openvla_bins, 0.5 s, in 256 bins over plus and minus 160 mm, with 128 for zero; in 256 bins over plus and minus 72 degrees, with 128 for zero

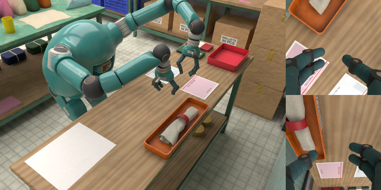R 111 -26 1209, 16 60 78, -81 -37 45, 54, tips 0 -36 145, 12 35 146, -12 35 147. L 226 -120 1338, -15 87 46, -99 -14 -6, 30, tips 0 24 146, 12 -23 147, -12 -23 147. Base. Camera 867, 3 -80 -60

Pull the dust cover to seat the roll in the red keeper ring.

done
